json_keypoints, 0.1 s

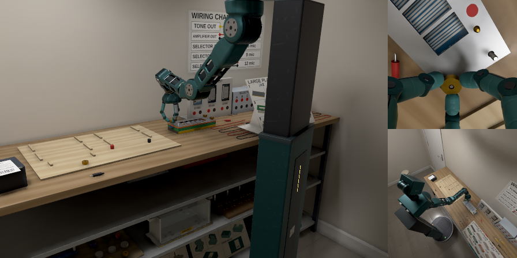R 571 -199 59, 0 1 -100, -11 99 1, 22, tips 0 -21 150, 17 10 150, -15 9 150. Base. Camera -476 1026 503, 57 -77 -29, -80 -60 2
{"arm": {"points": [570.9, -200.1, 179.2, 573.0, -220.0, 59.0, 568.2, -178.5, 59.3], "thumb": [0.0, -20.7, 150.3], "index": [16.5, 9.5, 150.3], "middle": [-15.5, 8.9, 150.2]}, "base": [0.0, 0.0, 0.000]}

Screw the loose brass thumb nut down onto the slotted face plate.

{"arm": {"points": [570.3, -200.2, 178.1, 581.4, -216.0, 58.0, 560.0, -182.6, 58.2], "thumb": [0.0, -21.7, 151.3], "index": [15.5, 8.5, 150.3], "middle": [-14.5, 8.0, 150.2]}}
